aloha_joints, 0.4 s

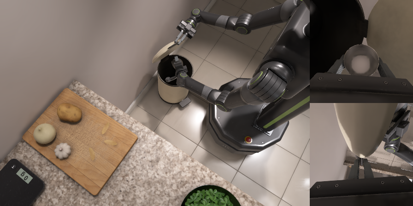R joints 37 1 43 89 -81 61, 594 19 601, 1 99 -11, -95 -3 -32, 11. L joints 12 -4 62 57 -44 23, 560 48 420, 54 -66 -53, 51 -24 82, 78. Torso joints 468. Camera 202 768 1784, 22 -28 -93, -82 -57 -3
[0.215, -0.067, 1.082, 0.997, -0.774, 0.410, 0.70, 0.646, 0.021, 0.758, 1.550, -1.422, 1.063, 0.10, 0.468]

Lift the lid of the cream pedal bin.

[0.206, -0.093, 1.199, 0.675, -0.871, 0.415, 0.65, 0.650, 0.021, 0.749, 1.545, -1.421, 1.056, 0.08, 0.468]
